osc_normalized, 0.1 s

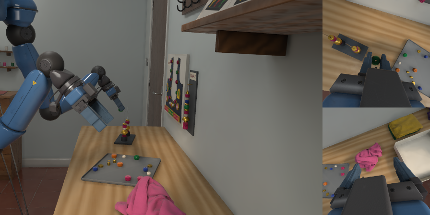R 536 -230 316, 70 0 -71, 0 -100 0, 94. L 466 545 226, 55 15 -82, 27 -96 1, 26. Camera 720 -1113 515, -2 99 -16, 100 3 5

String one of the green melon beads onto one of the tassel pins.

[0.000, 0.000, 0.000, 0.000, 0.000, 0.000, -1.00, 0.016, 0.137, 0.022, 0.002, -0.004, 0.010, 1.00]
